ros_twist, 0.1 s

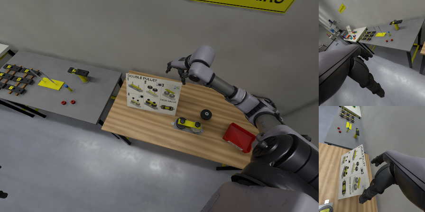R 478 -424 1312, 0 0 -100, 100 -1 0, 96, tips 15 -12 123, 26 105 124, 5 106 125, -11 40 66, -27 37 60. L 592 425 1312, 0 0 -100, -100 0 0, 96, tips 15 12 123, 26 -105 124, 5 -106 125, -16 -106 122, -40 -102 103. Base. Camera 205 -43 1883, 32 -30 -90, -69 -73 0

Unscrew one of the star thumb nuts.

right_twist: {linear: {x: -0.088, y: -0.010, z: -0.109}, angular: {x: 0.00, y: 0.00, z: -0.98}}
right_gripper: {position: 0.096}
right_thumb: {thumb_x: 0.000, thumb_y: 0.000, thumb_z: 0.000}
right_index: {index_x: 0.000, index_y: 0.000, index_z: 0.000}
right_middle: {middle_x: 0.000, middle_y: 0.000, middle_z: 0.000}
right_ring: {ring_x: 0.000, ring_y: 0.000, ring_z: 0.000}
right_little: {little_x: 0.000, little_y: 0.000, little_z: 0.000}
left_twist: {linear: {x: 0.000, y: 0.000, z: 0.000}, angular: {x: 0.00, y: 0.00, z: 0.00}}
left_gripper: {position: 0.096}
left_thumb: {thumb_x: 0.000, thumb_y: 0.000, thumb_z: 0.000}
left_index: {index_x: 0.000, index_y: 0.000, index_z: 0.000}
left_middle: {middle_x: 0.000, middle_y: 0.000, middle_z: 0.000}
left_ring: {ring_x: 0.000, ring_y: 0.000, ring_z: 0.000}
left_little: {little_x: 0.000, little_y: 0.000, little_z: 0.000}
cmd_vel: {linear: {x: 0.000, y: 0.000}, angular: {z: 0.00}}
